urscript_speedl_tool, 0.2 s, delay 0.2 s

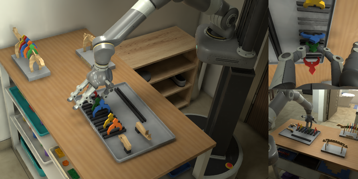R -74 1050 1243, -6 100 -4, -85 -7 -52, 23, tips 0 -25 175, 30 125 157, 0 22 178, -30 125 157. Camera 1127, 6 62 78, 100 -9 0

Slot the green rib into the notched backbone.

speedl(in_tool([0.000, 0.000, 0.000, 0.00, 0.00, 0.00]), a=5)
rq_move(250)
set_thumb([0.000, 0.007, -0.007])
set_index([0.000, -0.014, 0.012])
set_middle([0.000, -0.025, -0.013])
set_ring([0.000, -0.013, 0.013])
